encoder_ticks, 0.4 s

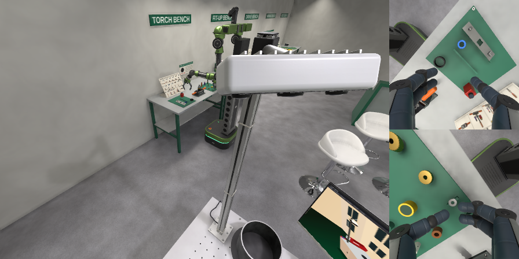R joints -15 -19 89 -40 -48 -109, 351 -204 822, 0 0 -100, -83 56 0, 14, tips 0 -16 130, 12 15 131, -12 15 131. L joints 26 -11 109 -11 -59 -163, 410 402 975, 0 0 -100, 76 65 0, 62, tips 0 40 146, 12 -39 147, -12 -39 147. Torso joints 824. Base. Camera -1057 2017 1866, 51 -62 -59, -77 -64 1
1881,1827,3060,1589,1501,806,14,0,-16,130,12,15,131,-12,15,131,2346,1917,3289,1928,1379,190,62,0,40,146,12,-39,147,-12,-39,147,824,0,0,2048

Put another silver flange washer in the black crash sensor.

1880,1850,2989,1558,1534,851,14,0,-17,130,12,15,131,-12,15,131,2346,1917,3289,1928,1379,190,62,0,40,146,12,-39,146,-12,-39,146,824,0,0,2048
